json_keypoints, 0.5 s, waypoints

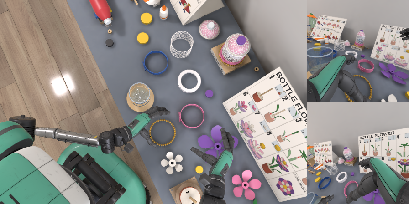R 507 -230 219, 27 75 -61, 95 -29 6, 96, tips 15 -12 123, 21 106 124, 4 106 125, -13 107 122, -28 104 102. L 446 -76 62, 39 -67 -63, -92 -35 -20, 96, tips 15 20 118, 21 -114 119, 4 -115 121, -13 -115 117, -28 -112 96. Base. Camera 320 -151 1370, 14 13 -98, 67 -74 0
{"right": {"points": [475.2, -319.6, 291.5, 452.1, -212.9, 215.1, 562.8, -246.6, 222.5], "thumb": [15.0, -12.0, 123.1], "index": [21.1, 105.7, 124.2], "middle": [4.0, 106.3, 125.3], "ring": [-12.5, 106.7, 121.6], "little": [-28.1, 104.4, 102.2]}, "left": {"points": [399.3, 4.9, 137.4, 393.4, -96.3, 51.0, 499.5, -55.4, 73.7], "thumb": [14.9, 20.0, 118.1], "index": [21.2, -114.0, 119.3], "middle": [3.9, -114.9, 120.6], "ring": [-12.5, -114.8, 116.8], "little": [-28.2, -111.9, 96.4]}, "base": [0.0, 0.0, 0.000]}

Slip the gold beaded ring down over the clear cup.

{"right": {"thumb": [14.9, -12.0, 123.1]}, "left": {"points": [403.5, -5.3, 98.1, 397.6, -105.5, 10.5, 503.8, -65.0, 33.7], "thumb": [14.9, 20.4, 118.4], "index": [21.3, -114.0, 118.9], "middle": [3.9, -114.5, 120.1], "ring": [-12.6, -115.5, 116.9], "little": [-28.2, -111.8, 96.3]}}
